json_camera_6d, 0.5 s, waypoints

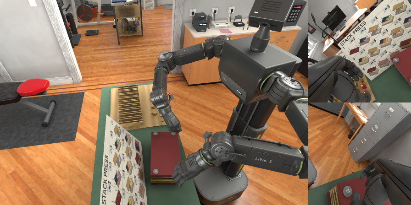R 102 141 986, 4 71 70, 64 52 -57, 18, tips 14 18 91, 14 60 92, 5 37 60, -8 35 51, -18 33 47. L 109 264 679, 2 73 68, 98 -14 12, 34, tips 12 -16 104, 17 -62 106, 4 -62 105, -11 -63 102, -23 -65 92. Base. Camera 922, -2 -74 -68
{"right": {"position": [0.102, 0.141, 0.986], "rotation": [0.768, -0.468, 0.436, 0.639, 0.520, -0.567], "gripper": 0.018, "thumb": [0.014, 0.018, 0.091], "index": [0.014, 0.060, 0.092], "middle": [0.005, 0.037, 0.060], "ring": [-0.008, 0.035, 0.051], "little": [-0.018, 0.033, 0.047]}, "left": {"position": [0.109, 0.264, 0.679], "rotation": [-0.185, -0.665, 0.723, 0.982, -0.140, 0.123], "gripper": 0.034, "thumb": [0.012, -0.016, 0.104], "index": [0.017, -0.062, 0.106], "middle": [0.004, -0.062, 0.105], "ring": [-0.011, -0.063, 0.102], "little": [-0.023, -0.065, 0.092]}, "base": [0.000, 0.000, 0.000]}

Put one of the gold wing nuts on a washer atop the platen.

{"right": {"position": [0.102, 0.136, 0.983], "rotation": [0.768, -0.470, 0.435, 0.639, 0.519, -0.567], "gripper": 0.020, "thumb": [0.014, 0.016, 0.093], "index": [0.013, 0.064, 0.096], "middle": [0.005, 0.037, 0.066], "ring": [-0.008, 0.034, 0.056], "little": [-0.018, 0.033, 0.050]}, "left": {"position": [0.109, 0.264, 0.679], "rotation": [-0.186, -0.664, 0.724, 0.982, -0.140, 0.123], "gripper": 0.034, "thumb": [0.012, -0.016, 0.104], "index": [0.017, -0.063, 0.106], "middle": [0.004, -0.062, 0.106], "ring": [-0.011, -0.063, 0.102], "little": [-0.023, -0.066, 0.091]}, "base": [0.000, 0.000, 0.000]}
